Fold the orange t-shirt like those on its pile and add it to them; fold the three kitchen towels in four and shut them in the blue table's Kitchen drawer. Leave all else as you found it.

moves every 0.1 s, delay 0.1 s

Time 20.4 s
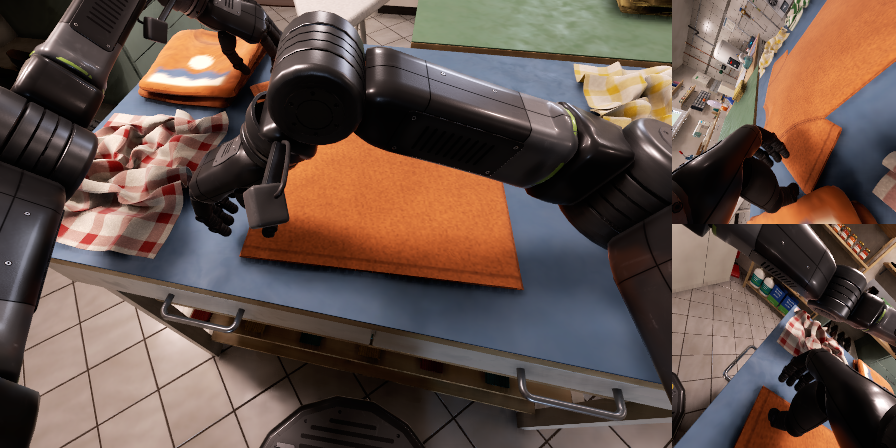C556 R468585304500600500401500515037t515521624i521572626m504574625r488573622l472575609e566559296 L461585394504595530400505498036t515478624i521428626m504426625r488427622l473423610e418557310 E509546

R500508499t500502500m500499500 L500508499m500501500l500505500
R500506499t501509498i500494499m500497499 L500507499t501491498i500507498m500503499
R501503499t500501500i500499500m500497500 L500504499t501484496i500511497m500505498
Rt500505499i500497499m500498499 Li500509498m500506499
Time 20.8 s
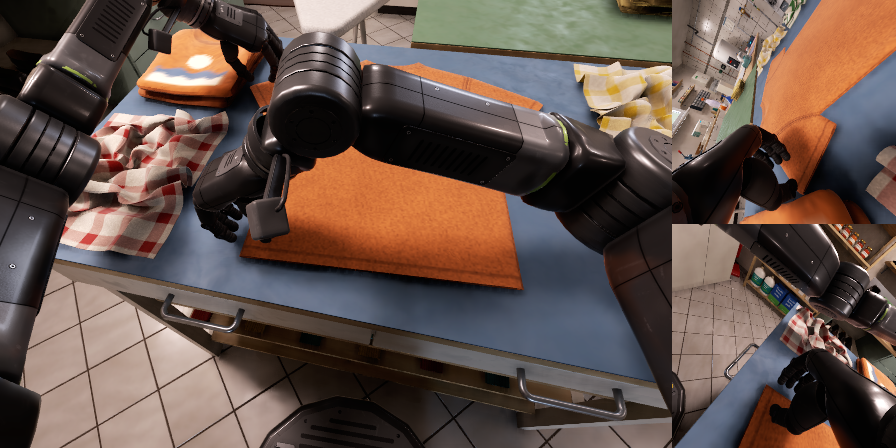C556 R468588304500600500401500515026t516528624i521567625m504570625r488570622l472572609e566561296 L460588394504595530400505498020t516468622i521436624m504430624r488430622l472428610e418559310 E509546

Rt499497501i500502500m500499500 Lt501492499i500504500
Lt499513503i500492502m500498501
Lt499515504i500491502m500497501
hold
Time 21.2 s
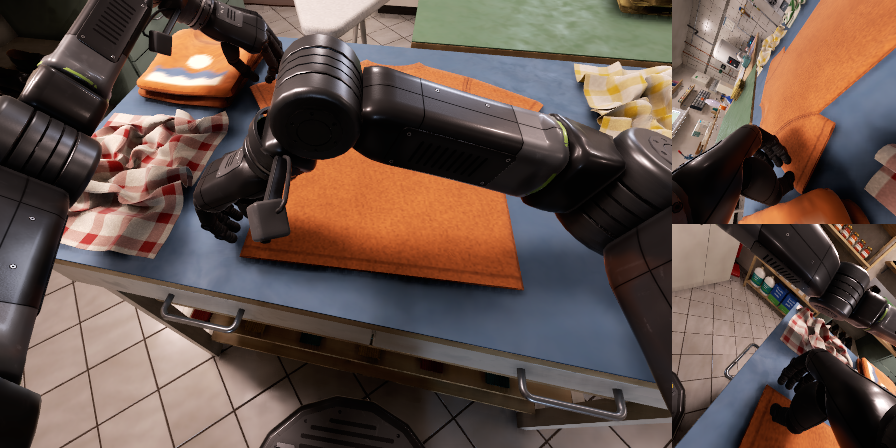C556 R468588304500600500401500515029t515525624i521569625m504570625r488570622l472572609e567561296 L460588394504595530400505498023t515471623i521433625m504432625r488430622l472428610e418559310 E509546

Rt500499500
Lt500503500
L501498499
hold
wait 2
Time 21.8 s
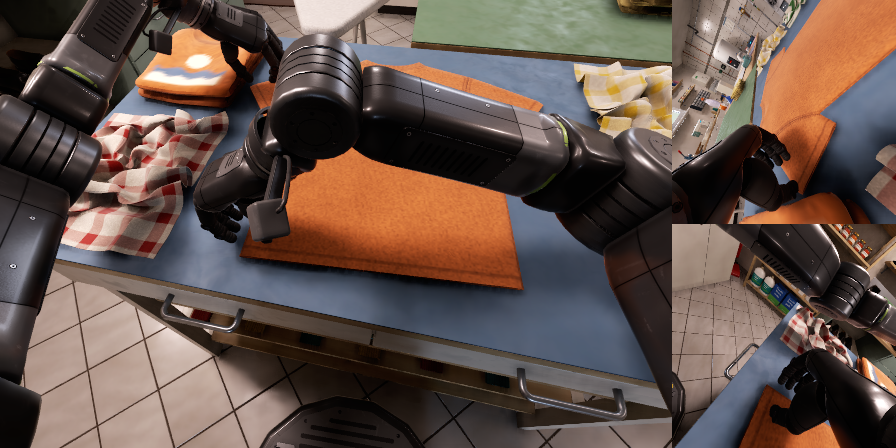C556 R468588304500600500401500515030t515524624i521569625m504569625r488570622l472572609e567561296 L460588395504595530400505498030t515476624i521431625m504431625r488430622l472428610e418558310 E509546

R500502499 L501501498500500498500
R500505499 L500504498500501496500t500501501
R501507499 L500506498499502495500
R501506499 L499506499499502495500
R501504499
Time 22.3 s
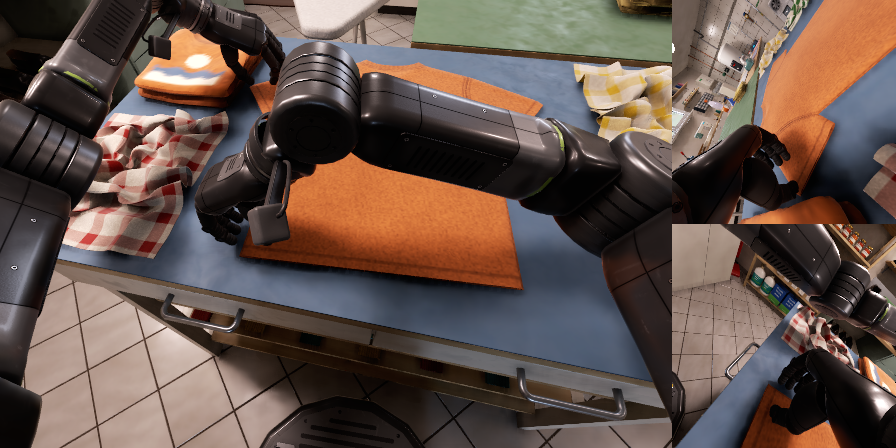C556 R468590304500600500401500515030t515524624i521569625m504569625r488570622l472572609e567563296 L460590394509595530400510500030t515476625i521431625m504431625r488430622l472428610e418560310 E509546

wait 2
Lt500500499
hold
L501499499
R501500499 L501500499
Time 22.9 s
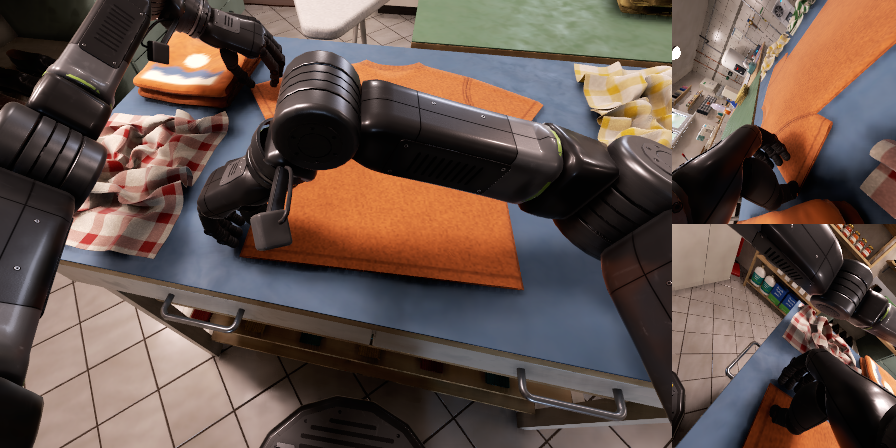C556 R468591304500600500401500515030t515524624i521569625m504569625r488570622l472572609e567563295 L461590394512595529401512500030t515476624i521431625m504431625r488430622l472428610e418560310 E509546

R501501499 L501501498
R501502499 L500502498
hold
Lt500500501
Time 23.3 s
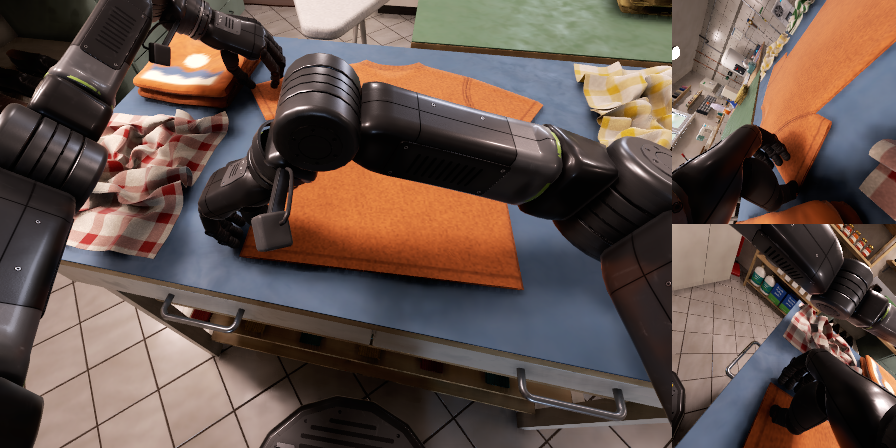C556 R468592304500600500401500515030t515524624i521569625m504569625r488570622l472572609e567563295 L460591395512595529401512500030t515476624i521431625m504431625r488430622l472428610e418561309 E509546

hold
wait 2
R501500499 L501500499
R501501499 L501501499t500502500
hold
